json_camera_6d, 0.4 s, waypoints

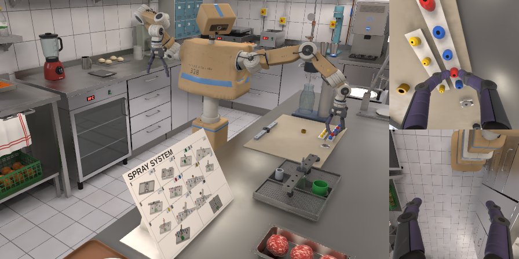R -214 -330 1962, -1 92 40, 83 23 -51, 126, tips 0 -74 146, 0 74 147. L 743 17 1817, -8 94 34, 65 31 -70, 12, tips 0 15 145, 0 -14 146. Base. Camera 774, 1 -92 -40
{"right": {"position": [-0.214, -0.330, 1.962], "rotation": [0.563, -0.327, 0.759, 0.826, 0.234, -0.512], "gripper": 0.126, "thumb": [0.000, -0.074, 0.146], "index": [0.000, 0.074, 0.147]}, "left": {"position": [0.743, 0.017, 1.817], "rotation": [0.758, -0.158, 0.633, 0.647, 0.307, -0.698], "gripper": 0.012, "thumb": [0.000, 0.015, 0.145], "index": [0.000, -0.014, 0.146]}, "base": [0.000, 0.000, 0.000]}

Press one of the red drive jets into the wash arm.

{"right": {"position": [-0.214, -0.330, 1.962], "rotation": [0.563, -0.326, 0.759, 0.826, 0.234, -0.512], "gripper": 0.126, "thumb": [0.000, -0.074, 0.146], "index": [0.000, 0.074, 0.147]}, "left": {"position": [0.738, -0.008, 1.795], "rotation": [0.746, -0.185, 0.640, 0.663, 0.309, -0.682], "gripper": 0.000, "thumb": [0.000, -0.005, 0.136], "index": [0.000, 0.017, 0.130]}, "base": [0.000, 0.000, 0.000]}
